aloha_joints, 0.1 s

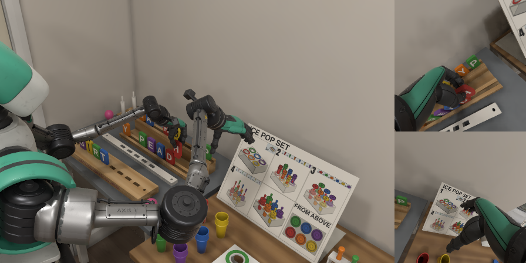R joints 78 27 -68 87 42 -75 60, 622 -52 309, 13 11 -99, 99 -4 12, 96, tips 15 -12 123, 21 106 124, 4 106 125, -13 107 122, -28 104 102. L joints 34 20 -19 85 10 -77 29, 605 240 140, 0 0 -100, -97 -23 0, 7, tips 15 -36 124, 24 -57 125, 6 -58 125, -10 -41 58, -22 -41 52. Torso joints 346. Base. Camera -9 -835 993, 46 70 -54, 84 -53 2
[0.598, 0.349, -0.335, 1.483, 0.183, -1.351, 0.513, 0.07, 0.015, -0.036, 0.124, 0.024, -0.057, 0.125, 0.006, -0.058, 0.125, -0.010, -0.041, 0.058, -0.022, -0.041, 0.052, 1.358, 0.473, -1.184, 1.511, 0.735, -1.310, 1.043, 1.00, 0.015, -0.012, 0.123, 0.021, 0.106, 0.124, 0.004, 0.106, 0.125, -0.013, 0.107, 0.122, -0.028, 0.104, 0.102, 0.346, 0.000, 0.000, 0.000]

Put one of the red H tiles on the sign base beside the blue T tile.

[0.481, 0.441, -0.256, 1.689, 0.243, -1.443, 0.501, 0.00, 0.017, -0.050, 0.119, 0.023, -0.051, 0.123, 0.006, -0.052, 0.122, -0.010, -0.042, 0.057, -0.021, -0.041, 0.052, 1.358, 0.472, -1.184, 1.513, 0.734, -1.312, 1.045, 1.00, 0.015, -0.012, 0.123, 0.021, 0.106, 0.124, 0.004, 0.106, 0.125, -0.013, 0.107, 0.122, -0.028, 0.104, 0.102, 0.346, 0.000, 0.000, 0.000]
